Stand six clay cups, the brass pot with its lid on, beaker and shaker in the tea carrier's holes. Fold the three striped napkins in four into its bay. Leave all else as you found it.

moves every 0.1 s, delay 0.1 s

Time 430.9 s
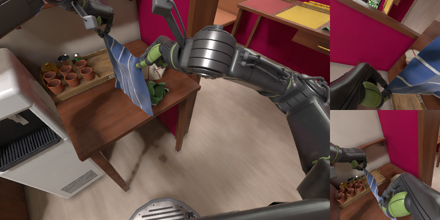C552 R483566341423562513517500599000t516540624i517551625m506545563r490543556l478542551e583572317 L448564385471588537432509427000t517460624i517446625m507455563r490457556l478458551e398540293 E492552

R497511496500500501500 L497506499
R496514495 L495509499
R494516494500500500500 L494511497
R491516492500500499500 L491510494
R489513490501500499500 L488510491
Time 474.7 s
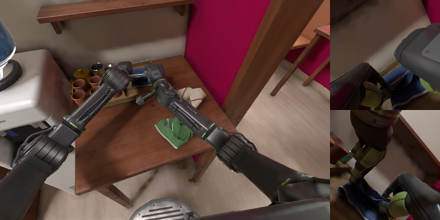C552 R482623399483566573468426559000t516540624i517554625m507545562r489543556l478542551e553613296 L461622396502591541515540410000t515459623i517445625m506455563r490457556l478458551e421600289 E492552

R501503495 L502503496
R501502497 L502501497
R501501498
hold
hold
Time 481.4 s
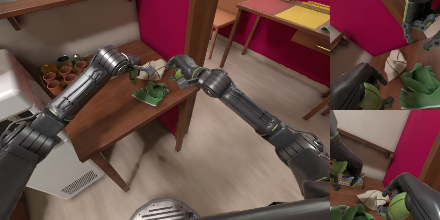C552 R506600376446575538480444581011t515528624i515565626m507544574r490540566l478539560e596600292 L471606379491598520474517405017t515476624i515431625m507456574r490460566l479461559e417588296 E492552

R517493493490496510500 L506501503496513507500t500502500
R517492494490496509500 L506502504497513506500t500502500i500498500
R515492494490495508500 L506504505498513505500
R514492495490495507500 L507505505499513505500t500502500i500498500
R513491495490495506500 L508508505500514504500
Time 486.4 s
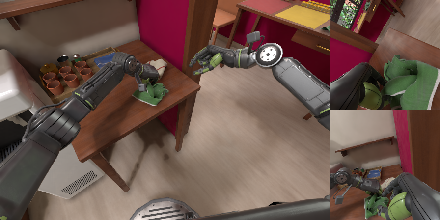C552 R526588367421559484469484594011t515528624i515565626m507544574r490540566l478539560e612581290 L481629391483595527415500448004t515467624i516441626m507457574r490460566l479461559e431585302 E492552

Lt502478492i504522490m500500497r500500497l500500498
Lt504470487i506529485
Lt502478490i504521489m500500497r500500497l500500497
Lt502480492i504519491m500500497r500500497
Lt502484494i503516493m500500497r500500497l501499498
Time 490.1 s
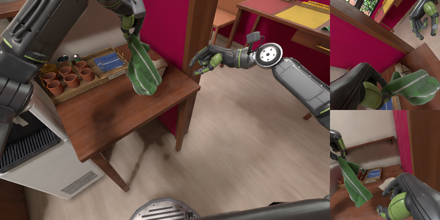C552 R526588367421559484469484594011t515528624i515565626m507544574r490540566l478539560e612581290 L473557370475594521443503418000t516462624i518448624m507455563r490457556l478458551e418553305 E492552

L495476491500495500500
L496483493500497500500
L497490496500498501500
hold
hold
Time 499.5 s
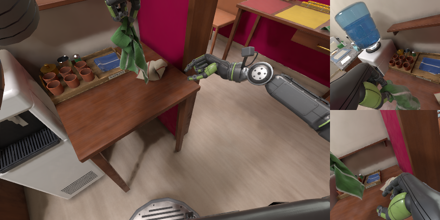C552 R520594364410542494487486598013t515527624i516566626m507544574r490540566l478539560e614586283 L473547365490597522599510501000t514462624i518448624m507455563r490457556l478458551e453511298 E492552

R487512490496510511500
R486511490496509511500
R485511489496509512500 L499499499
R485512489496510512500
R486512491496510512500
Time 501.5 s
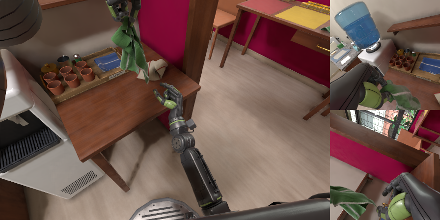C552 R495607360423468556559498580014t515527624i515567626m507544574r490540566l478539560e546631246 L474547366490597522599510501000t514462624i518448624m507455563r490457556l478458551e454512299 E492552

Re514501507
Re515501509
Re517500510
R500498499e520499512
Re524498516
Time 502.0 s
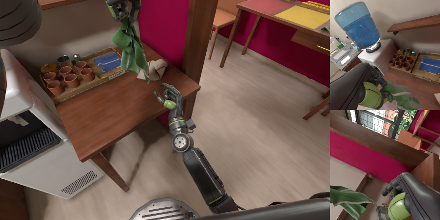C552 R495607360423468556559498581014t515527624i515567626m507544574r490540566l478539560e554631251 L474547366490597522599510501000t514462624i518448624m507455563r490457556l478458551e454512299 E492552

Re527497519
R500499500e528495522
Re529493525
Re529490527
R500499499e527487529
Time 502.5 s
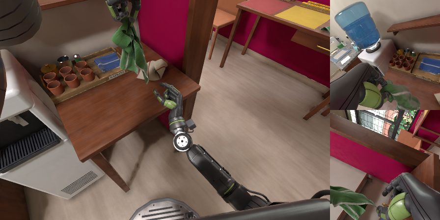C552 R495607360423468556559498581014t515527624i515567626m507544574r490540566l478539560e569628263 L474547366490597522599510501000t514462624i518448624m507455563r490457556l478458551e454512299 E492552

Re525485531
R500499499e523483532
Re518482531
R495500500502504503500e498492521
R488502501504509507500e473505508
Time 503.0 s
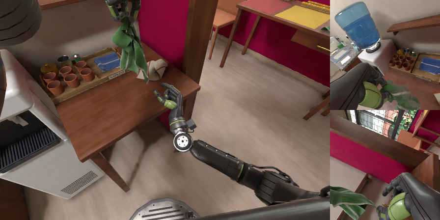C552 R495607360424467556560498580014t515527624i515567626m507544574r490540566l478539560e578621277 L474547365490597522599510501000t514462624i518448624m507455563r490457556l478458551e454512298 E492552

R484502501505510509500
R485501500504509508500
R490501500503506506500
R494500500502504504500e485500506
R497499499e493498506
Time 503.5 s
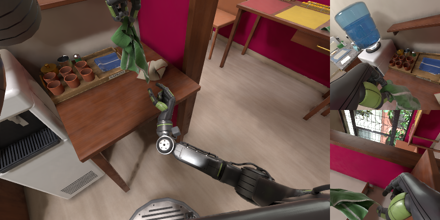C552 R490608361438454564571502570014t515527624i515567626m507544574r490540566l478539560e563624279 L474547365490597522599510501000t514462624i518448624m507455563r490457556l478458551e454512298 E492552

R499499499500501501500e497499503
R499500499
hold
hold
hold
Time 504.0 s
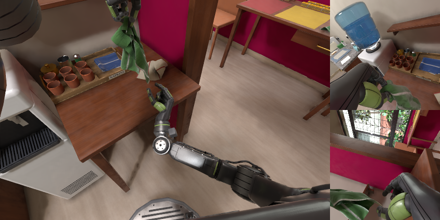C552 R489608361440453564572503569014t515527624i515567626m507544574r490540566l478539560e563623279 L474547365490597522599510501000t514462624i518448624m507455563r490457556l478458551e454512298 E492552

R499498501
R498497502
R496495504
R494494507500500499500
R493492509
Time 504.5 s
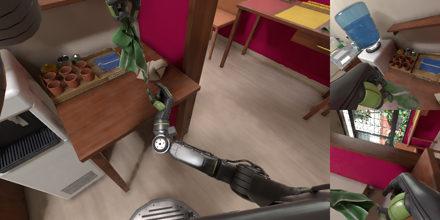C552 R488607363440453564572503569014t515527624i515567626m507544574r490540566l478539560e561623281 L474547365490597522599510501000t514462624i518448624m507455563r490457556l478458551e454512298 E492552

R493492510
R493492509
R494493507
R496495505
R497496503
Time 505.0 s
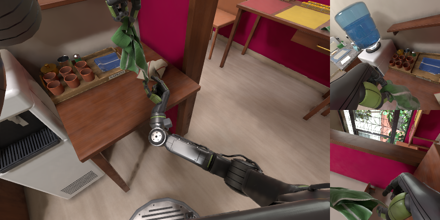C552 R485604368439453564572502569014t515527624i515567626m507544574r490540566l478539560e557622284 L474547365490597522599510501000t514462624i518448624m507455563r490457556l478458551e454512298 E492552

hold
hold
R500499499
hold
Rt500501500i499498500
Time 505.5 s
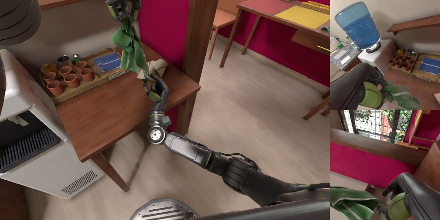C552 R484603369439453564572502569014t515527624i515567626m507544574r490540566l478539560e557621284 L474547365490597522599510501000t514462624i518448624m507455563r490457556l478458551e454512298 E492552

Rt500505500i500495500
Ri500494500
Rt500505500i501494500
Rt500504500i501495500
Rt500504500
Rt500501499i500497499
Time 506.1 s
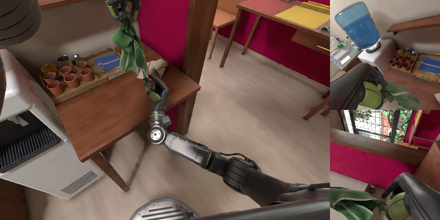C552 R484603369439453564572502569003t515533624i516559626m507544574r490540566l478539560e557621284 L474547365490597522599510501000t514462624i518448624m507455563r490457556l478458551e454512298 E492552

Rt501509497i502489496m500500499r500500499l501500498
Rt500501500i500499500m499500501r500500501l501500500
Rt501508498i501493498m500500499r500500499l500500499
Rt502517494i503484493m500500497r500500497l500500498
Rt502523490i504478489l501500497
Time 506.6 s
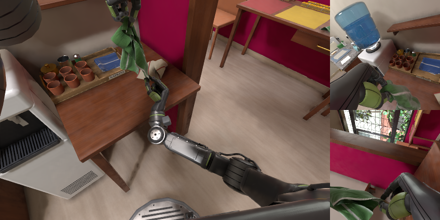C552 R484603369439453564572502569000t516539623i517552624m506544573r490540565l479539559e557621284 L474547365490597522599510501000t514462624i518448624m507455563r490457556l478458551e454512298 E492552

Rt501518493i502483492m500500497r500500497l501501497
Rt501512496i500488495m500500497r500500497l501501497
Rt502510497i501490496m500500497
Rm500500497r500501497l500500498
Rm500500497l500500498
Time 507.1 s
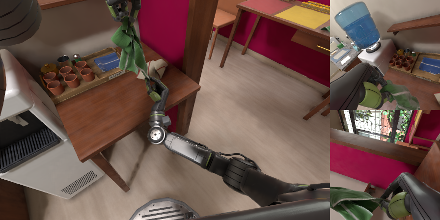C552 R484603369439453564572502569000t515540623i517552624m506544568r490540560l479540555e557621284 L474547365490597522599510501000t514462624i518448624m507455563r490457556l478458551e454512298 E492552

Rt501510497i501490496m500500497r500501497l500500498
Rm500500497l500501498
Rt502509497r500501498
Rm500501498
Rr500501499l500501499
Rr499501499
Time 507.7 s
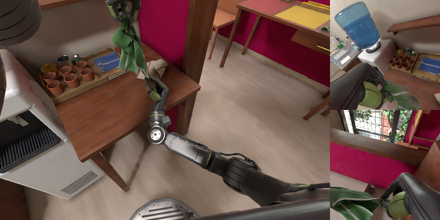C552 R484603369439453564572502569000t514540623i517552624m507545563r490542556l478541551e557621284 L474547365490597522599510501000t514462624i518448624m507455563r490457556l478458551e454512298 E492552

R501498499500499499500
R503498498499498497500 L499500498500501500500
R506497498498495495500 L498501498501503501500
R509495497497493494500 L497502498501504501500e488502502
R512494496496491492500 L497502498501505500500
R514493496495489491500 L496503498501506500500e485503503
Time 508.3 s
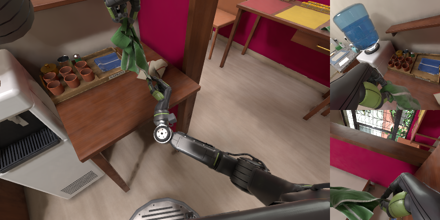C552 R487602368431461561566500575000t514541623i517552624m507545563r489543556l478542551e568620284 L473548365490597523599511497000t514462624i518448624m507455563r490457556l478458551e449512299 E492552

R515493496495488490500 L496503498502506501500
R514492496495488490500 L496503498501506501500
R514492496495488490500e540478507 L496503498501507500500
R514492496495488490500 L496503498501507500500e489495497
R514492496495488490500 L496503499502506501500e491493495
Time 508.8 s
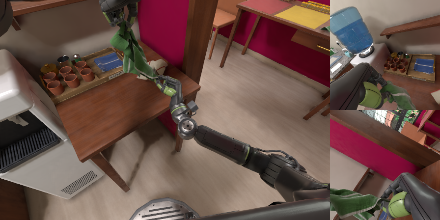C552 R494599366414480546548497588000t514541623i517552624m507545563r489543556l478542551e589611286 L471551365492596527598512485000t514462624i518448624m507455563r490457556l478458551e442511298 E492552

R513492496495488490500 L496503498501506501500e492494496
R513492496495488489500 L496504498501506500500e490496497
R513491497496488489500 L495504498501506500500
R512489499498489489500 L495504498502507500500
R512488500499489489500 L496505498502507500500
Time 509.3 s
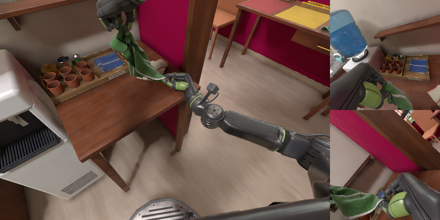C552 R501597364404501527526498596000t514541623i517552625m507545563r489543556l478542551e606592290 L469553365494595530596514474000t514462624i518448624m507455563r490457556l478458551e436509296 E492552

R512486501500489488500 L496505498502508500500
R512485502502490487500 L497506497502508499500
R511485502503490487500e513454509 L496506497503508499500
R511484502503490487500e511451508 L496507498503508499500
R511484503503490487500e506455507 L496507498503508499500
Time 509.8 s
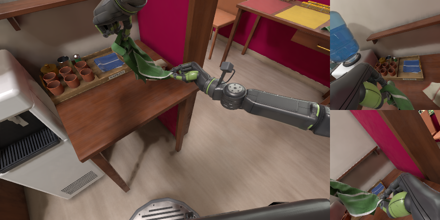C552 R507591364403523508506492599000t514541623i517552625m507545563r489543556l478542551e614568294 L468557365499594534591515461000t514462624i518448624m507455563r490457556l478458551e428509295 E492552

R511483503503490487500e504458505 L496507498502508499500e485506500
R510483502503490488500e501460504 L496506498503508499500e485507500
R510483503503490488500e500463503 L496506498503508499500
R509483502504490487500e498469502 L496506497503508499500
R508482502504490487500e497476502 L496506497502507500500
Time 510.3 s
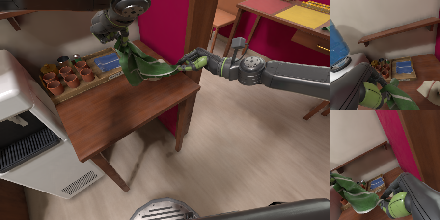C552 R513584365411544492485487598000t514541623i517552625m507545563r489543556l478542551e615548296 L467561364506592538584516448000t514462624i518448624m507455563r490457556l478458551e419511294 E492552

R504478502504491487500e495477503 L495505497502507499500
R499472502506492488500e493479505 L494504497502508499500
R494467502507492488500 L491503495502508499500
R490462502508493488500 L490501494502507499500
R487459501509494489500 L490501494502507498500
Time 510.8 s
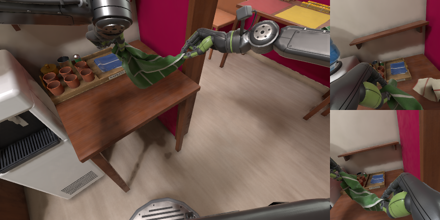C552 R514571367425565485466483593000t514541623i517552625m507545563r489543556l478542551e611536298 L464564363513591540576517438000t514462624i518448624m507455563r490457556l478458551e410513290 E492552

R486459501509494489500 L490501494502507498500
R487462501508494490500e484475505 L491500494502506499500
R489467501507494492500e485478504 L492500495502505499500
R492475500506496494500e488484503 L495500496501504499500
R495483500504498496500 L496500497
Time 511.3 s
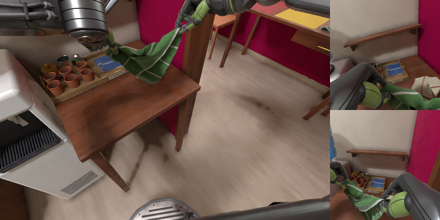C552 R509552369440579488453477585000t514541623i517552625m507545563r489543556l478542551e604523300 L460564361520589542569517430000t514462624i518448624m507455563r490457556l478458551e402515286 E492552

R497491499502499498500 L498499498500501500500
R499496499
hold
hold
hold
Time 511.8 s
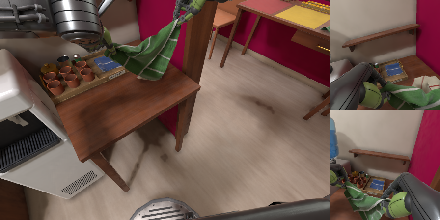C552 R508549369442581489451476584000t514541623i517552625m507545563r489543556l478542551e603522300 L460564361520589541568517429000t514462624i518448624m507455563r490457556l478458551e401515286 E492552

hold
hold
L500499499
hold
hold
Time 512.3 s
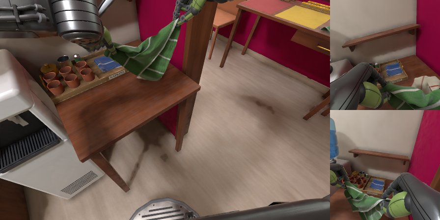C552 R508549369442581489451476584000t514541623i517552625m507545563r489543556l478542551e603522300 L460564361520589541568517429000t514462624i518448624m507455563r490457556l478458551e401515286 E492552

hold
Lt502489496i500510496m500500501r500500501
Lt502494498i499504498m500501504r500502504l501501503
Lt502501500i499496500m500501506r500504505
Lt502504501i499492501m499501509r500502508l501502507
Lt502505501i499492501
Li499495501m500500505r500500504
Lt500501500i500499500r500500502l500500502
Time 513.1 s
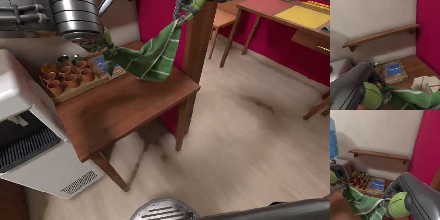C552 R508549369442581489451476584000t514541623i517552625m507545563r489543556l478542551e603522300 L460564361520589541568517429002t515465624i516441625m506457573r490460565l479461558e401515286 E492552

Lm500500501
hold
hold
hold
hold
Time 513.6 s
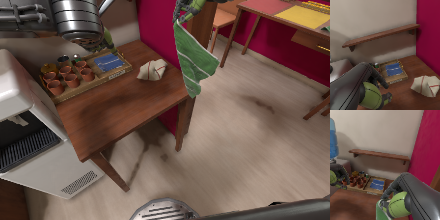C552 R508549369442581489451476584000t514541623i517552625m507545563r489543556l478542551e603522300 L460564361520589541568517429002t515466624i516441625m506457574r490460566l479461560e401515286 E492552

hold
hold
hold
Lt500501500i499499500
R499498499501499499500 Lt500503500i499497500
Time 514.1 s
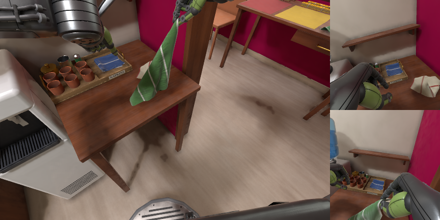C552 R508549369442581489451476584000t514541623i517552625m507545563r489543556l478542551e603522300 L460564361520589541568517429002t515466624i516441625m506457574r490460566l479461560e401515286 E492552

R498496499 L499499498
R497495499502498499500 L498499498t500504500i499496500
R497494498502498498500
R498494498502498497500 L498499498501501500500t500505500i500495500
R497493499503497498500 L497499498
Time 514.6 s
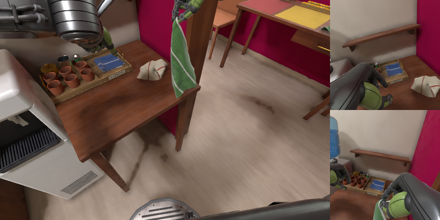C552 R508548369444582490448475582000t514541623i517552625m507545563r489543556l478542551e601521301 L460564360520589541568517429009t515471624i515437625m506456574r490460566l479461560e400516285 E492552

R496493499503497498500 L496500497500501499500t500504500i500495500
R494492498504496497500 L493503495500503498500
R491490498505495496500 L489506493501505496500
R487488497507494494500 L483510490502507495500
R485486496509492493500 L478512487502509494500
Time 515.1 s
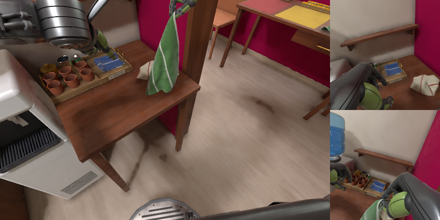C552 R505544369450586492441473576000t514541623i517552625m507545563r489543556l478542551e597519303 L456566358526587541564516425016t515475624i515431625m506456574r490460566l479461560e392520280 E492552

R483483496510492493500 L476514485502511493500e465521469
R482483496510491493500 L475515485502512492500
R483483496511491494500 L475515485502512492500
R483484496511491494500 L475516485502511492500
R484484496510491493500 L476516485502511492500
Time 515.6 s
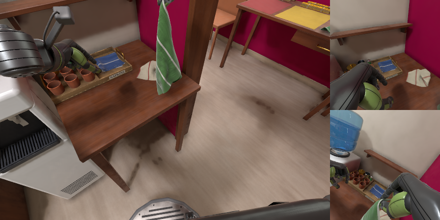C552 R497536368462592502426468559000t514541623i517552625m507545563r489543556l478542551e590515306 L444575351546581536549511414016t515475624i515431625m506456574r490460566l479461560e374534261 E492552

R484484496510492493500e481488503 L477516485502512492500
R486486496510493494500e483489502 L479514487502511493500
R488488496508493495500e485492502 L482511489502509494500
R493491498505495497500 L488508492501506496500
R496494498504497498500 L493505495501504498500
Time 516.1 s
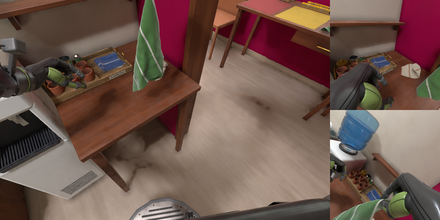C552 R489530367471595513415469542000t514541623i517552625m507545563r489543556l478542551e582510307 L434582345562573529534508406016t515475624i515431625m506456574r490460566l479461560e368543245 E492552

R500497499
R501498499 L500499499
hold
hold
hold
